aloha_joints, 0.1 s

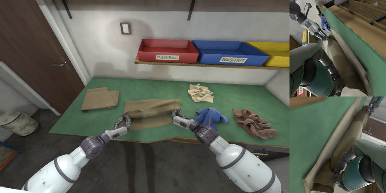R joints 18 49 -27 122 21 -20 -64, 631 -201 868, 95 -9 -28, 6 99 -13, 0, tips 24 60 151, 29 79 153, 7 54 151. L joints -3 43 -14 128 35 -8 -91, 536 190 870, 99 4 -16, -4 100 3, 0, tips 22 -51 151, 25 -70 155, 6 -64 153. Torso joints 499. Base. Head 6 46. Camera 183 8 1469, 70 7 -72, 10 -100 0
[-0.053, 0.746, -0.252, 2.237, 0.619, -0.142, -1.588, 0.00, 0.022, -0.051, 0.151, 0.025, -0.070, 0.155, 0.006, -0.064, 0.153, 0.309, 0.860, -0.464, 2.135, 0.362, -0.357, -1.125, 0.00, 0.024, 0.060, 0.151, 0.029, 0.079, 0.153, 0.007, 0.054, 0.151, 0.499, 0.000, 0.000, 0.000, 0.098, 0.797]

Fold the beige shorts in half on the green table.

[-0.068, 0.761, -0.285, 2.205, 0.571, 0.001, -1.637, 0.00, 0.026, -0.078, 0.139, 0.029, -0.046, 0.145, 0.007, -0.058, 0.149, 0.290, 0.859, -0.465, 2.132, 0.296, -0.316, -1.172, 0.00, 0.026, 0.084, 0.138, 0.029, 0.061, 0.147, 0.007, 0.050, 0.149, 0.499, 0.000, 0.000, 0.000, 0.098, 0.797]
